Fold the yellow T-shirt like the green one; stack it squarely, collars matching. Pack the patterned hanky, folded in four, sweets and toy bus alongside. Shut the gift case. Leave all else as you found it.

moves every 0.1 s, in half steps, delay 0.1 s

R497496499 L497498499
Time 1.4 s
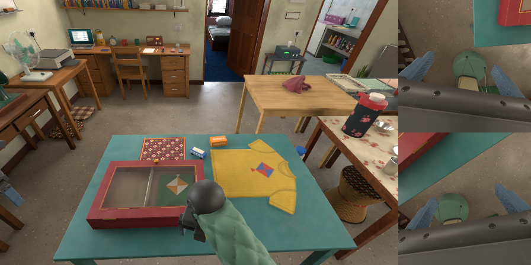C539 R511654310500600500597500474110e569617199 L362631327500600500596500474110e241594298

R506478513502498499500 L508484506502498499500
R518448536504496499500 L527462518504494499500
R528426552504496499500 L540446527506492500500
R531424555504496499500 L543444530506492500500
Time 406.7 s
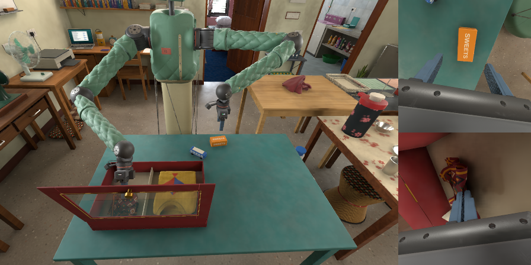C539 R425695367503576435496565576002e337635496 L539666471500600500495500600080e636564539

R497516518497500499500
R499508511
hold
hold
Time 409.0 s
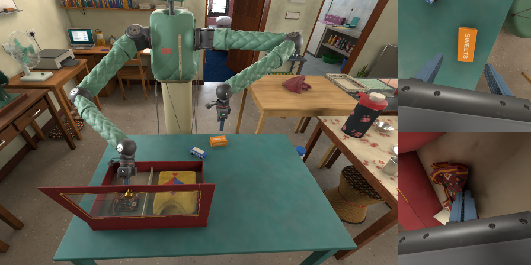C539 R424699375503575434496566575002e333638500 L539666471500600500495500600080e636564539

hold
R499498503508500499510
R499498503515500501508
R501498502520500502500
R499500503521500501509
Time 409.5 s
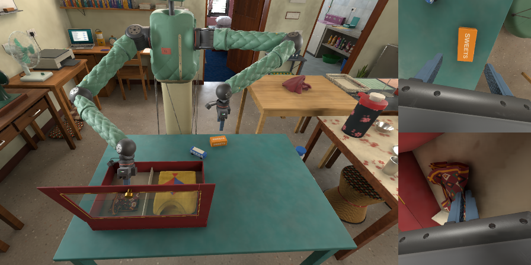C539 R424699375503580440496561580012e334636499 L539666471500600500495500600080e636564539

R499496503521500499500
R497498505519500500500
R498498507515500499500
R499496509511500501500
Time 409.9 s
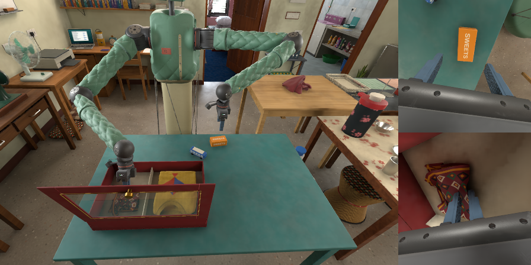C539 R424699376502588452496548588015e337633495 L539666471500600500495500600080e636564539

R497496509509500501500
R499496511506500500500
R499498511506500500500
R497498511506500500500
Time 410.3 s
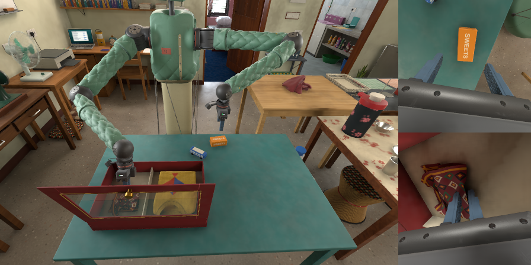C539 R424699377502590457495543590015e338633494 L539666471500600500495500600080e636564539

R498494513508500499500
R497494516510500499500
R497492518511500501500
R497492518509500501500
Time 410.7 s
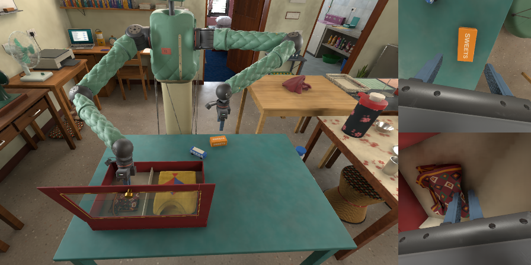C539 R424699380502593463495537593015e338632494 L539666471500600500495500600080e636564539

R499482515509500501500
R499472511510500499500
R499464509510500499500
R498462507511500501500
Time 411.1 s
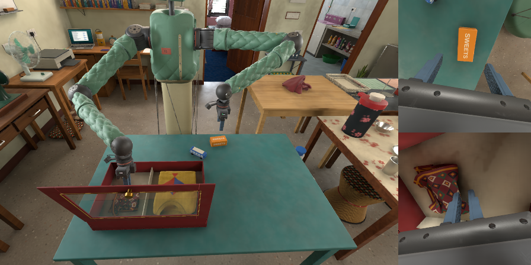C539 R424695382502595469495531595015e338630493 L539666471500600500495500600080e636564539

R494454506511500501500
R491444505511500501500
R488436502511500501500
R490440501510500499500
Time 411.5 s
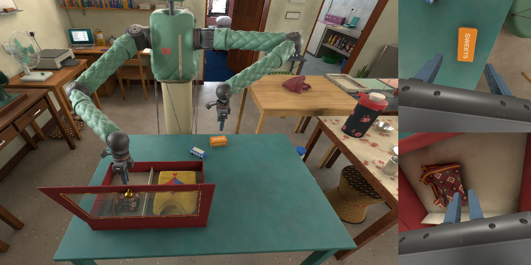C539 R423684383501597477495523597015e337624491 L539666471500600500495500600080e636564539

R492464502506500500500
hold
R499498503
hold
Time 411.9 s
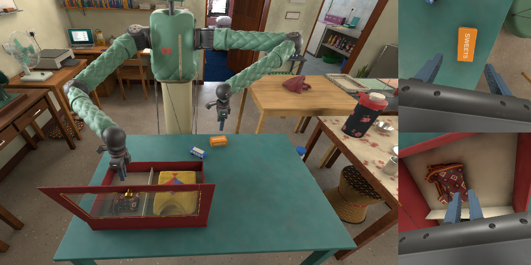C539 R422679383501598480495520598015e337622490 L539666471500600500495500600080e636564539

R497492503500498500500 L499498503
R492472509503490501500 L497508503
R487450513503482501500 L497518505500498500500
R486436515503478503500 L497522505500496500500
R486438515503478503500 L499522504500494500500
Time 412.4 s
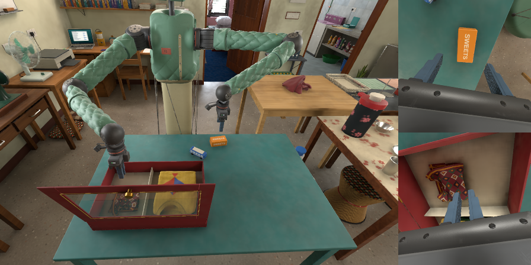C539 R421673385501598482486518597015e334618490 L539669472500600500494500600080e636566539

R486436515506478504500 L499524504
R480440517506476504504 L499524504500496500500
R462454525503472503500 L497520503499496498500
R440470534503468503507 L497518505499496498500
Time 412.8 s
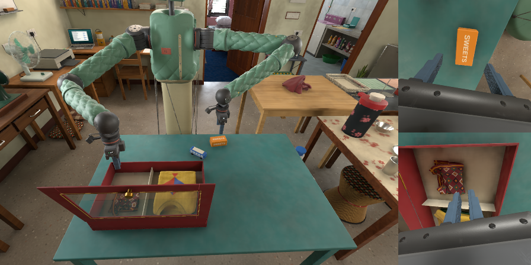C539 R418661388501599485469515594019e329611491 L539674472500600500490500600080e635569537

R426478539501466504500 L497514505500496500500
R427478541501466504503 L497512505500496500500
R427480541501466504500 L499514503
R429480540502466506504 L499516503500498500497e487506481
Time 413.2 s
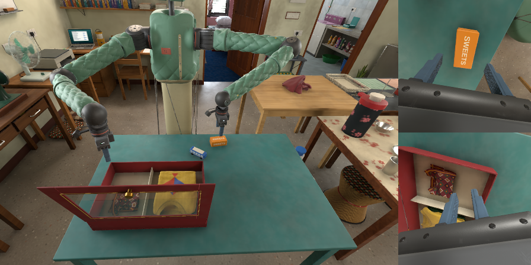C539 R403656395502599486447513584026e316608499 L539678473500600500488500599080e635570537

R428480538502466506500 L501516502500496500500e487504481
R428480538503464503504 L501514502500496500500
R429480540503464503500 L501516504500496500500
R430480542502466506504 L499516504
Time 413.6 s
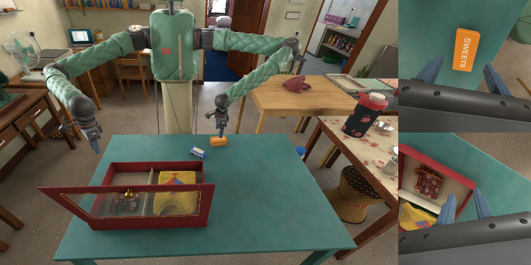C539 R390653402502599487429510570034e307605506 L539681472500600500486500599077e634571536

R429478540502466506500 L499514504500496500500
R429480540501466504503 L501514502
R431480539501466504500 L501516504500496500500
R431480539501466504504 L501516504
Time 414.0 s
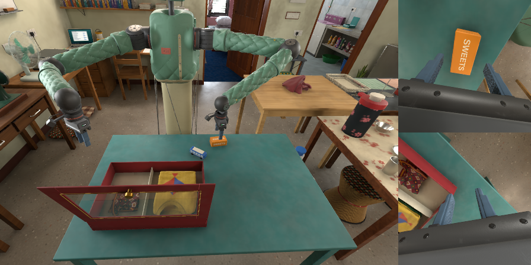C539 R375650410501599489414507550041e297601517 L539685473500600500483500599077e634573535

R431478539502466506500 L501516504500496500500
R432480537502468506500 L501516504
R461486523501480502500
hold
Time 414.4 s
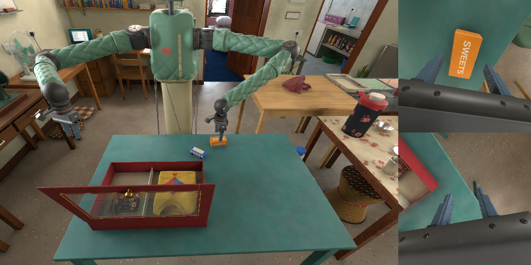C539 R359646418501599490404503526045e287596529 L539689473500600500481500598077e633575534

hold
R503496501501500502500
hold
hold
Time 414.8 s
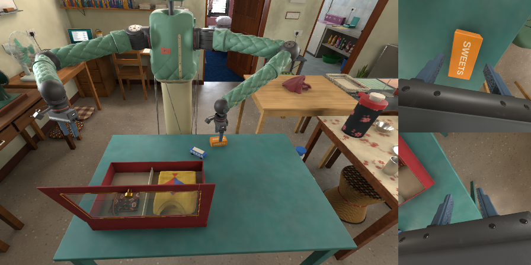C539 R358646418500600490403503525045e287596529 L539689473500600501481500598077e633575534

hold
hold
R503496501 L503500501
R505496503 L504500501
hold
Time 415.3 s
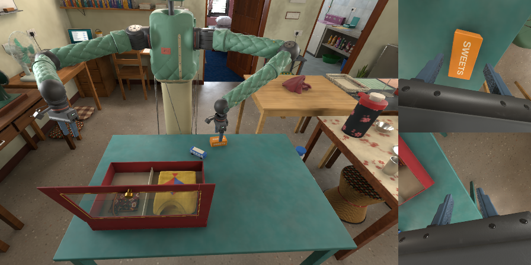C539 R359645418500600490403503525045e287596529 L539689473500600500481500598077e633575534

hold
hold
L501512504498500501495
L501526502498500501492
L501534502e484514478
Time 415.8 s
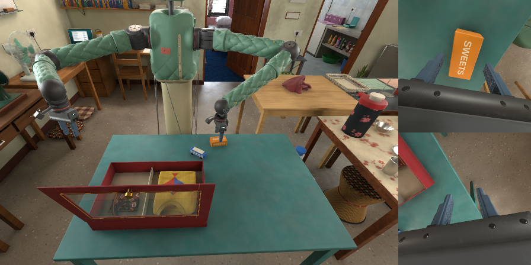C539 R359645418500600490403503525045e287596529 L540691473500600500481500598071e633576534

L503532501500498500497
L503532501
R501496502 L501530502e492532490
L501518504e493528492
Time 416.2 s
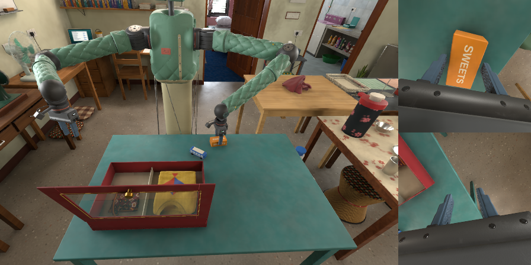C539 R359645418500600490403503525045e287597529 L540698473500600500480500598066e632580532

L503506503e496516495
hold
hold
hold
